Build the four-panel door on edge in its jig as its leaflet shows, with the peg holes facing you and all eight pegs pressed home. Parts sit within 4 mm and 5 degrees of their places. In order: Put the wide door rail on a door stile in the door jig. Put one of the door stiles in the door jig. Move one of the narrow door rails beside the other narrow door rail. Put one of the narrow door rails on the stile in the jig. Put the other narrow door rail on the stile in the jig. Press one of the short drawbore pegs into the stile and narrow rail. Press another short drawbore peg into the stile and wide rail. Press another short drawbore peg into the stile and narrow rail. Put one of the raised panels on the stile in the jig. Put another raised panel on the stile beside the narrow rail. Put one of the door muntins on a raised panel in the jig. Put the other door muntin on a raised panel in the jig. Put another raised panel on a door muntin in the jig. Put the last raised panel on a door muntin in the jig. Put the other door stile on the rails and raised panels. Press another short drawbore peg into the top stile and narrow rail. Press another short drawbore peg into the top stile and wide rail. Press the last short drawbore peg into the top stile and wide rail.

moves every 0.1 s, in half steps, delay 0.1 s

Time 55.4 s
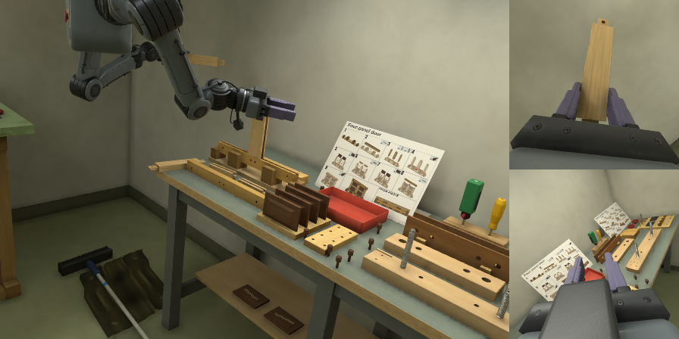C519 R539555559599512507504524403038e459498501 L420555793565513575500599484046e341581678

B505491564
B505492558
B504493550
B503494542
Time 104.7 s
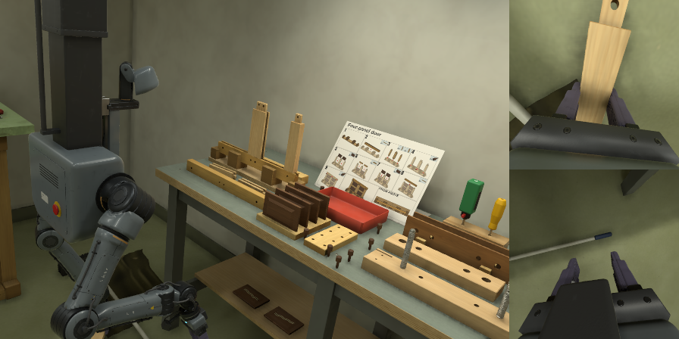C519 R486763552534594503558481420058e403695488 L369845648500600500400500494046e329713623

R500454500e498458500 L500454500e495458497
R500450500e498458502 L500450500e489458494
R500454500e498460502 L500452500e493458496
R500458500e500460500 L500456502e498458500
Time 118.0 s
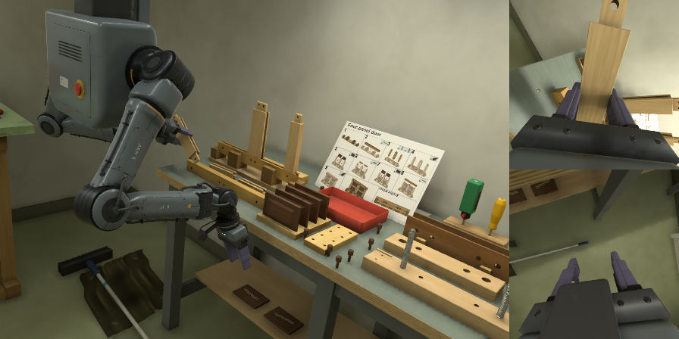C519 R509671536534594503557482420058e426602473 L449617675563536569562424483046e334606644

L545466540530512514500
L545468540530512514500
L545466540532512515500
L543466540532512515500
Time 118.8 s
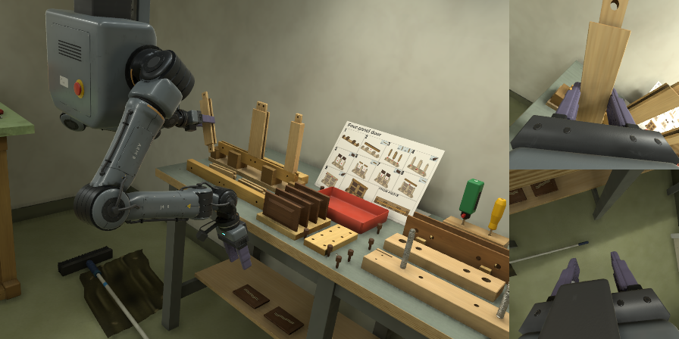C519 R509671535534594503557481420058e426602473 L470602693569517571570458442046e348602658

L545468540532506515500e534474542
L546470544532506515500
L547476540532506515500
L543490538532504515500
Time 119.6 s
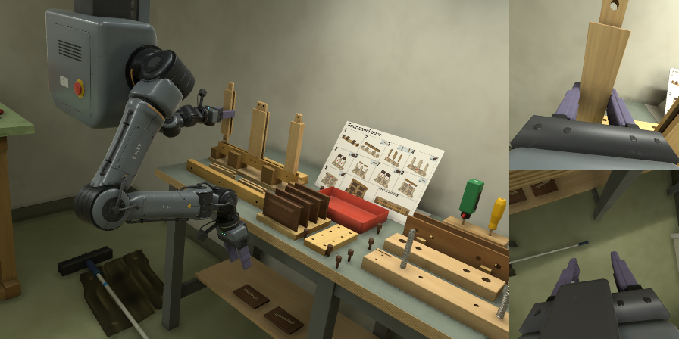C519 R509671535534594503557481420058e426602473 L487596708572500570570500428046e361597667

hold
hold
L500504500
L498508500
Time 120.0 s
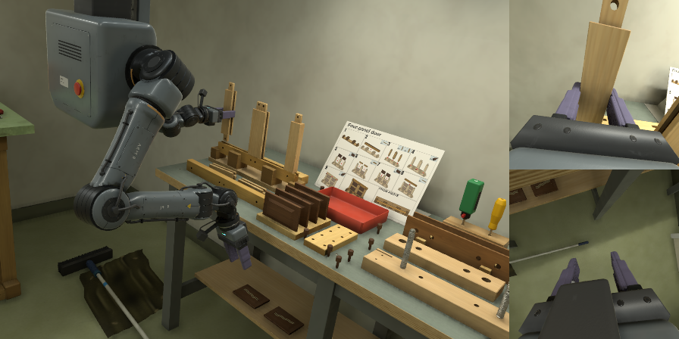C519 R509671536534594503557482420058e426602473 L487596708572501570570500428046e361597667

L498510500500500498500
L498510500
L500510498
L500510500
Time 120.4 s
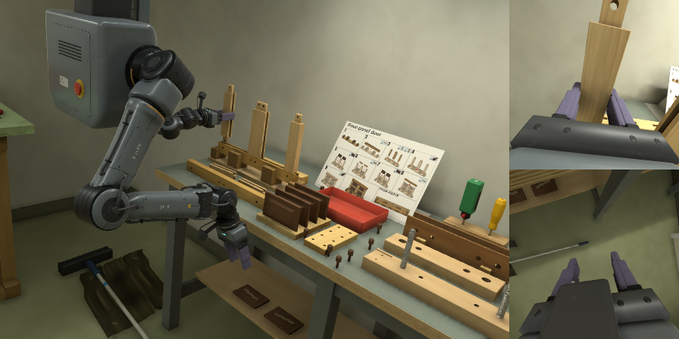C519 R509671536534594503557482420058e426602473 L487599708572500570570500428046e361598666

L500512500
L500512500
L500510500
L500510500
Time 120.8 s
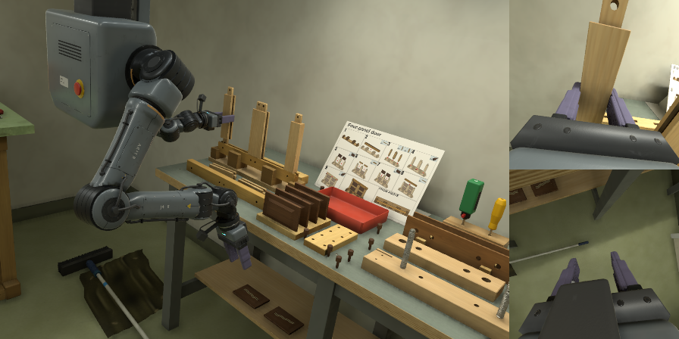C519 R509671535534594503557482420058e426602473 L487601708572500570570500428046e361598665

L500512500
L500512500
L500510500
L500510500
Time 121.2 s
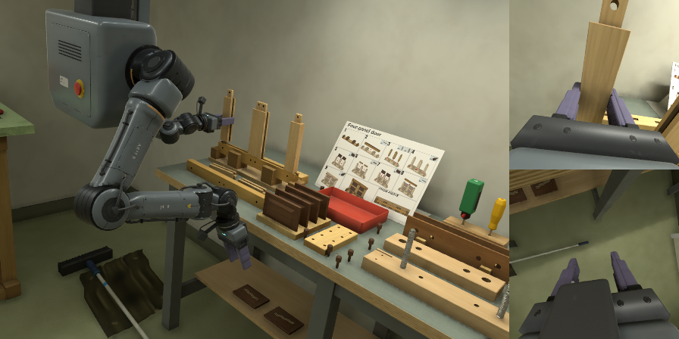C519 R509671535534594503557482420058e426602473 L487604708572500570570500428046e361599664

L500510500
L500510500
L500510500
L500510500
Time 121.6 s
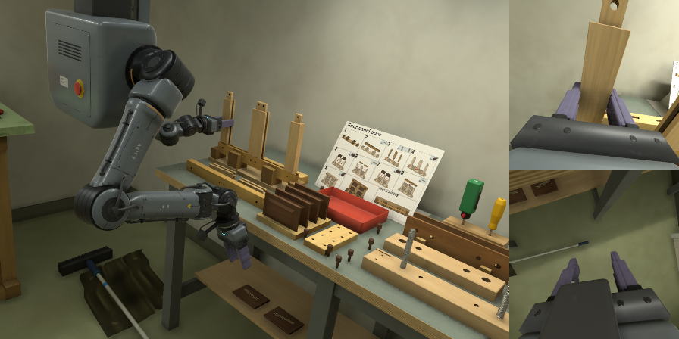C519 R509671535534594503557482420058e426602473 L487606708572500570570500428046e362599664

L500506500
hold
hold
R507494497496492499500 L500502500500500500514
R515486495490482500500 L496500497500500500512
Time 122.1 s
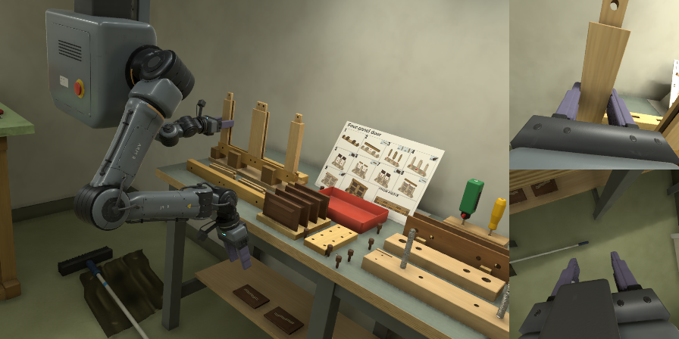C519 R510670535534594503559480422058e427602472 L487606708572500570570500428046e362600664

R524476495486476499500 L479500481
R527472496482470498500 L462502466498500500500
R528472494480468500500 L450514465489494502500
R532470494480468500478 L446524476481488502500
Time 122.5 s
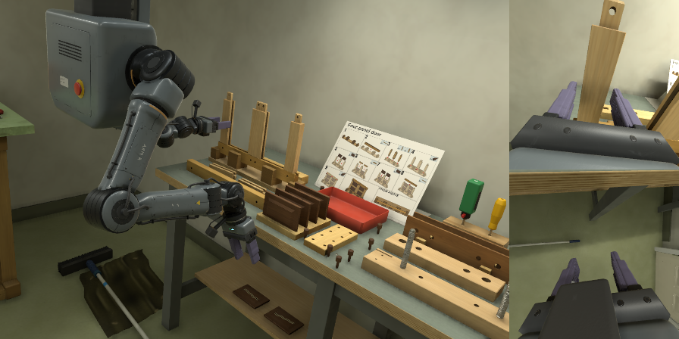C519 R516665534535594498574471439058e433604472 L479607702570503571571498430058e356600662

R533470497482468500500 L437538491475486503500
R532470494480468500500 L427554499471484504500
R530472494480470500500 L423562505469482504500
R536470493478470499500 L429562508469482504500
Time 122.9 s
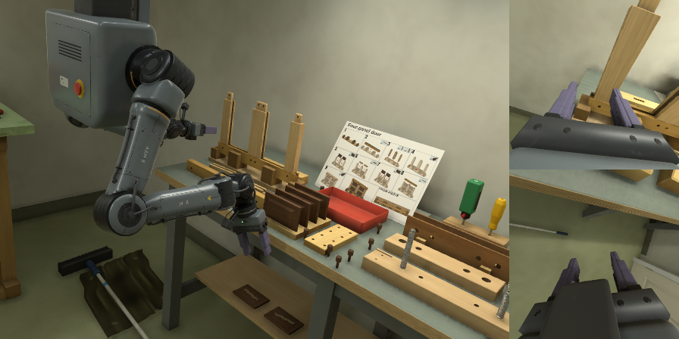C519 R523658533536593492586464464042e437607475 L464618701561520576579486440058e346601659

R536470493478470499500 L430564512471482504500
R534470495478470499500 L428564514471482504500
R534470493477472501500 L426566511469482504500
R536472493477472501500 L429564510469482504500
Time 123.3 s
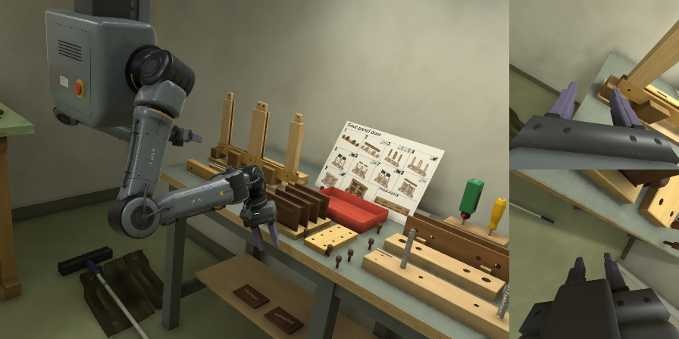C519 R530651531538591485591460492036e444610479 L448633704550540577587476456058e336598657

R538472494475472501500 L429564510469482504500
R540472492475472501500 L429564510468482506500
R540472492475474501500 L429564508468482506500
R540472494473474503500 L429562508469482504500
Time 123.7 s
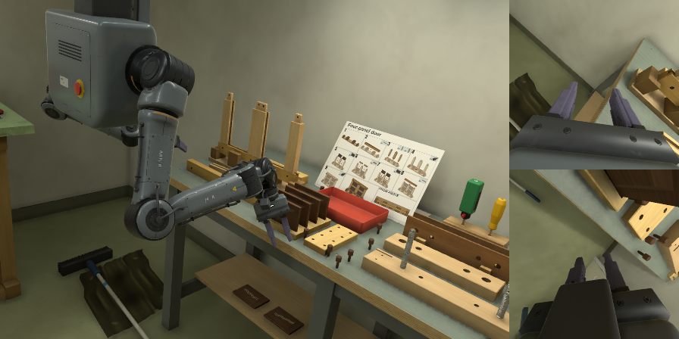C519 R539645530542588476591462519036e453612481 L432647706538560571592471475058e326594656

R540472494473474503500 L429562508469482504500
R542474492473476503500 L431562506469482504500
R542474492473476503500 L438554503473484503500
R545474491471476504500 L451542502477488503500
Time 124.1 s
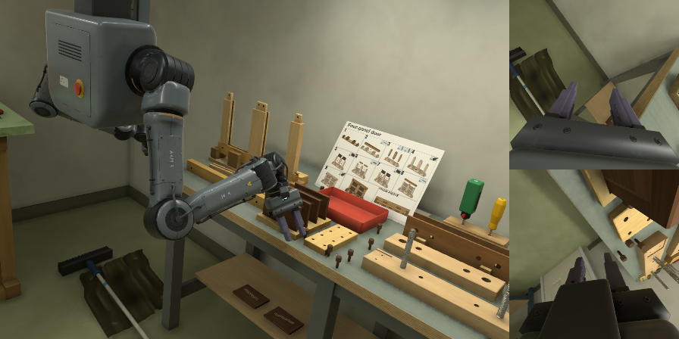C519 R548639528545583467585471543036e464611483 L417660708527575560595470495058e319593650

R545474491471478504500 L473524501
R547474491471478504500
R547476491470480506500
R547478491470482506500
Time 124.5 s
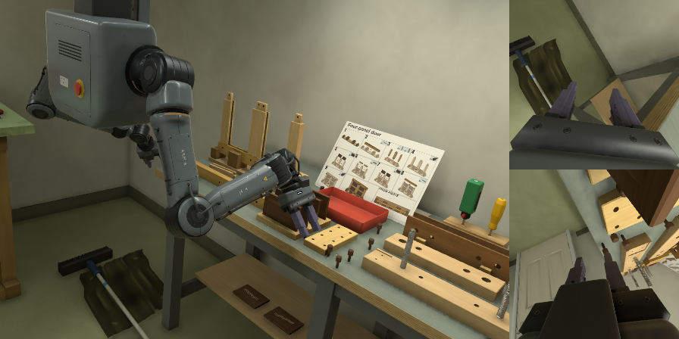C519 R559634526548576456577487562036e476609485 L413663708525578557596471499058e318594648

R540480494474486505500
R532486494481488504500
R517494497489494504500
R504498499
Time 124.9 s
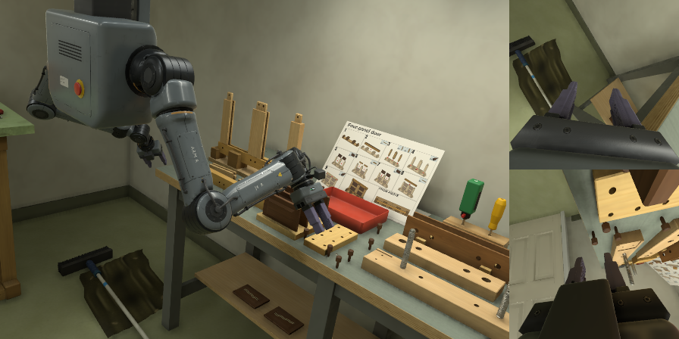C519 R566631524549571449572500570036e484606486 L414663708525578557596471499058e318594648

hold
hold
R515520487 L500500500
R530540474
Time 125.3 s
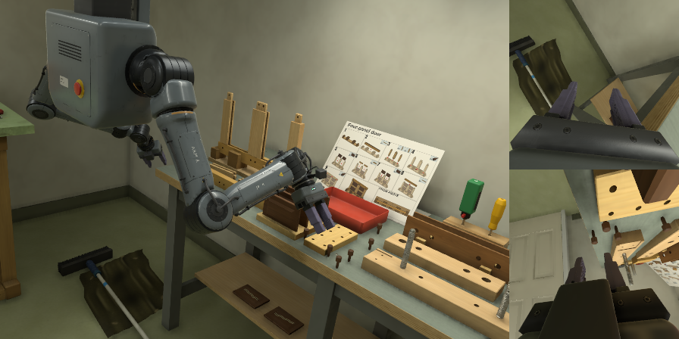C519 R567632524549571449572500570036e484606485 L414663708525578557596471499058e318594648

R536544467
R533544468
R526538475
R519530479
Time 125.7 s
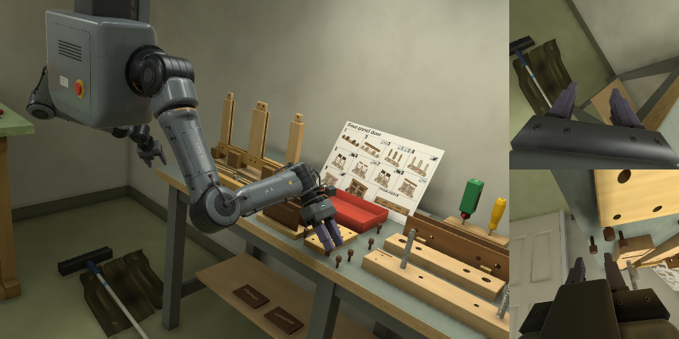C519 R574642517549571449572500569036e489601480 L414663708525578557596471499058e318594648

R513522484
R511516488
R507508495
hold
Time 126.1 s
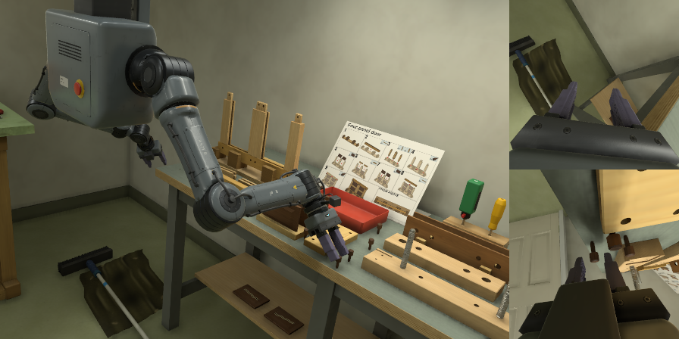C519 R576645514549571449572500569036e490598478 L414663708525578557596471499058e318594648

hold
R500500500500498500464
hold
hold
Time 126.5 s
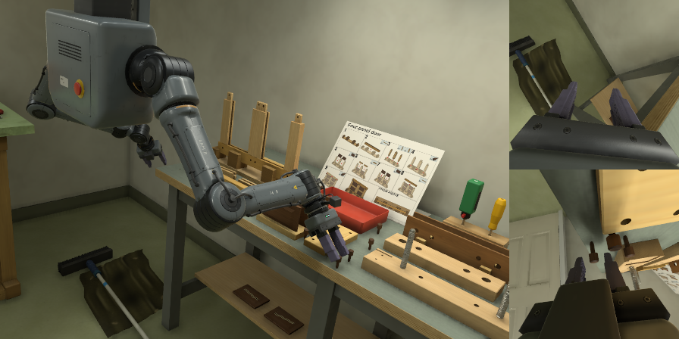C519 R576645514550571449571500570036e490598478 L414663708525578557596471499058e318594648

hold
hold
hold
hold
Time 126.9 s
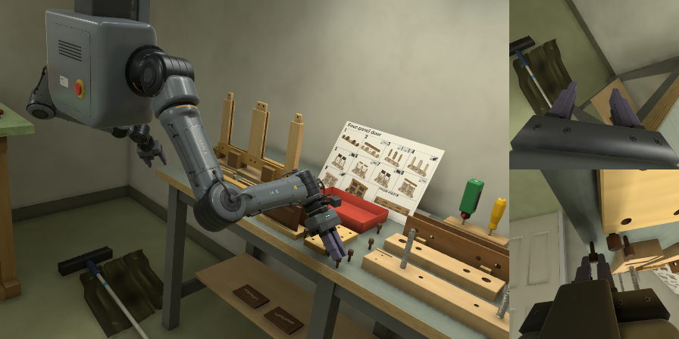C519 R577645514550571449571500570014e490598478 L414663708525578557596471499058e318594648

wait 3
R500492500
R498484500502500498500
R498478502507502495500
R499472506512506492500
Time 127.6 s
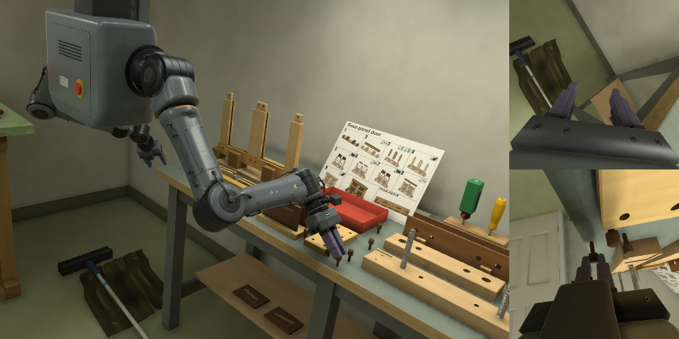C519 R576643514550571451571498570014e489599477 L414663708525578557596471499058e318594648

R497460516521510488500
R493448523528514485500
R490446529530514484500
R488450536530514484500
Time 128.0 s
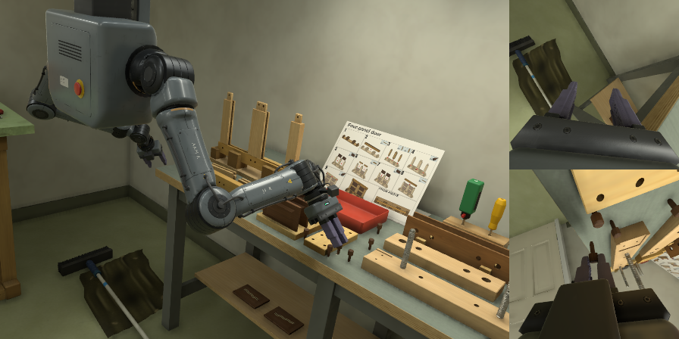C519 R575633518553574459576480562016e483604481 L414663708525578557596471499058e318594648

R487456544530514486500
R483464552531514486500
R480472555531516488500
R478480559531516488500
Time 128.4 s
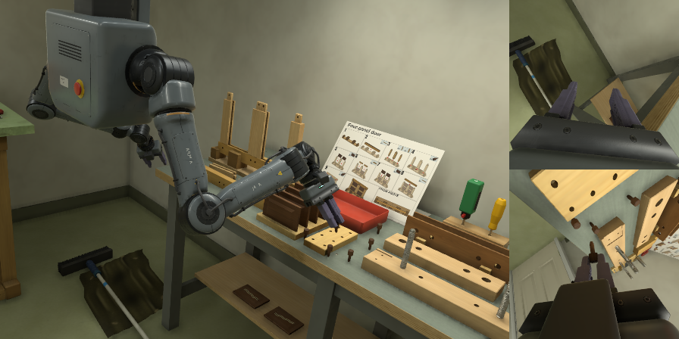C519 R572624528558576471578458546014e479609487 L414663708525578557596471499058e318594648

R479484561533514488500
R479490563533514490500
R476492565532514492500
R476494565532514492500
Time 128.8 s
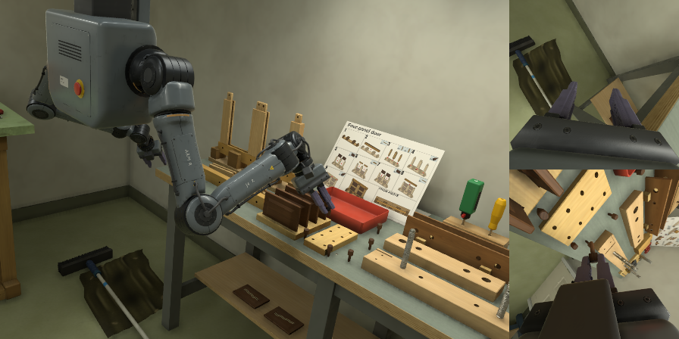C519 R567621542562577482578443524014e478611490 L414663708525578557596471499058e318594648

R476496565534514493500
R476496565534514495500
R476498565534514495500
R476498566534514495500
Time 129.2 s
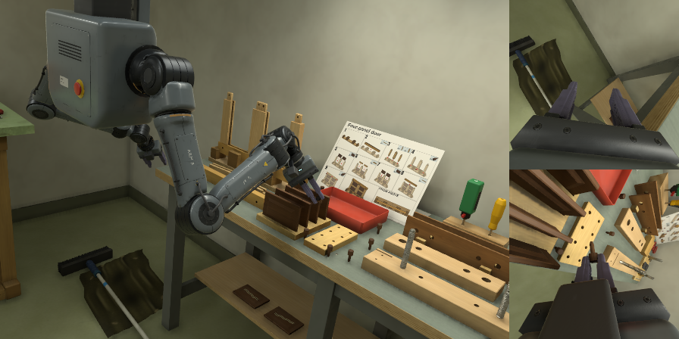C519 R562620557564576495576436499014e480610490 L414663708525578557596471499058e318594648

R476498566533514497500
R476500568535512499500
R474500568535512499500
R474500568535514499500
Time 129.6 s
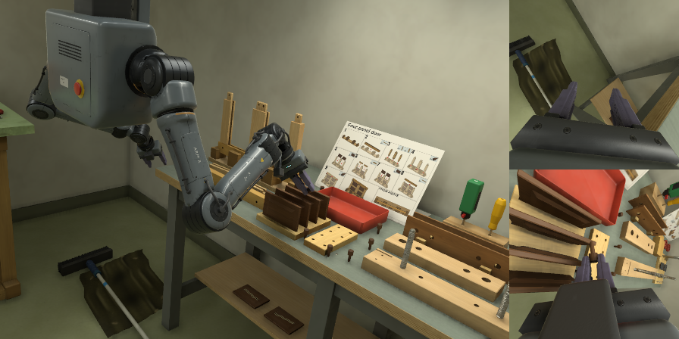C519 R556620572566574508573437474014e485608490 L414663708525578557596471499058e318594648

R476500566535514501500
R476500568534512503500
R473500572534512503500
R473502572536512503500
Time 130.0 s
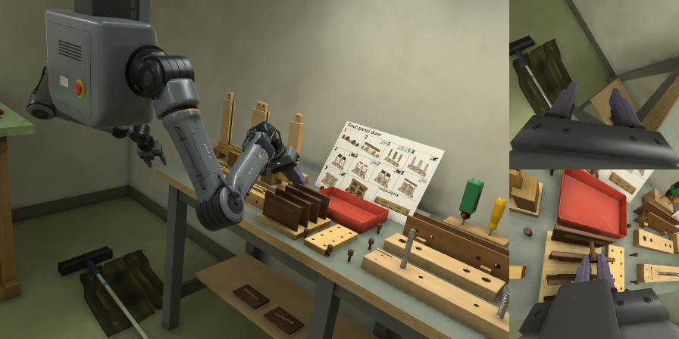C519 R551620587568571520569448451014e495603492 L414663708525578557596471499058e318594648

R473504570536512505500
R471508572531510507500
R467516581520506504500
R465526589510502502500
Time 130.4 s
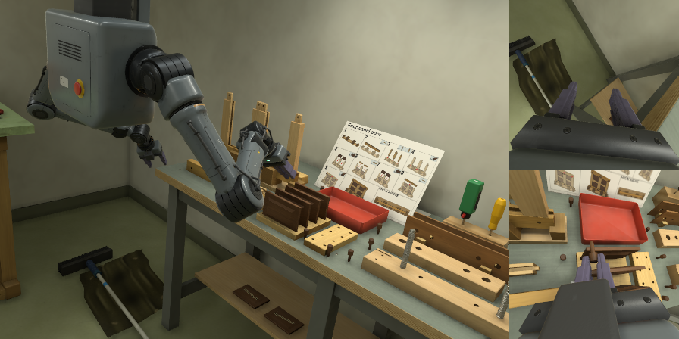C519 R545621603568567530565464434014e506597499 L414663708525578557596471499058e318594648

R468542585
R470558575
R483558562 L498500500498500500500
R498546551
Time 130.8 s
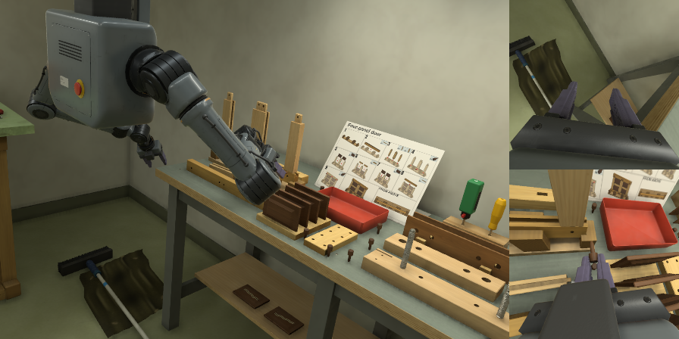C519 R539631621568566532565466432014e513593516 L414663708525579557596471499058e318594648

R508528539
R513512527
R510504512
hold
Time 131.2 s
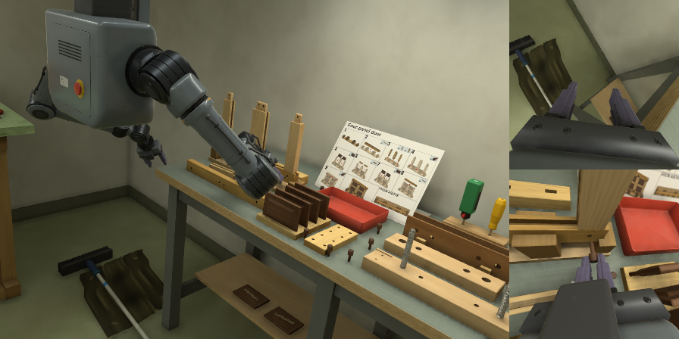C519 R541637629568567532565466432014e512595522 L414663708525579556596470499058e318594648

hold
hold
hold
R504500503
R507500506
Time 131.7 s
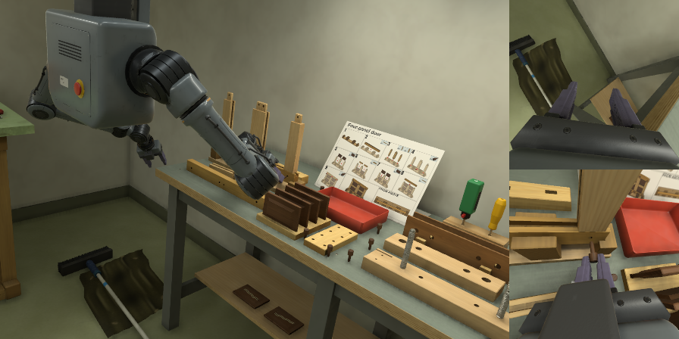C519 R541637629568566532565466433014e512595522 L414663708525579556596470499058e318594648

R507498508
R505498507
R505500505
R505500503
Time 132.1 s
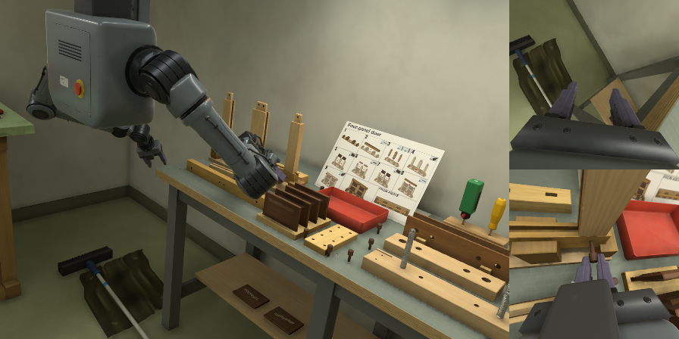C519 R542637631567567532566466433014e511595523 L414663708525579556596470499058e318594648

R504500503
R503500505
R507500506
R509498506
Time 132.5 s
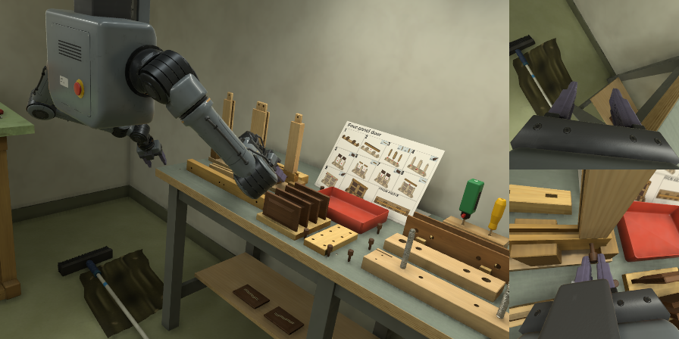C519 R543637632567567532566466433014e511595524 L413663708525579556596471499058e318594648

R505500503
hold
hold
R504498501
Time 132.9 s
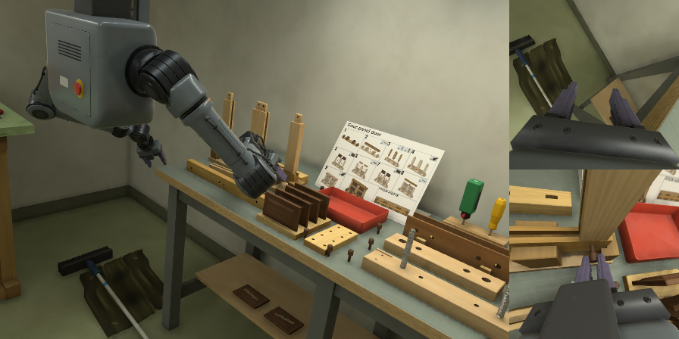C519 R544637632567567532566466433014e511595524 L413663708525579556596471499058e318594648

hold
R507500506
R509500508 L502500500
R510500510
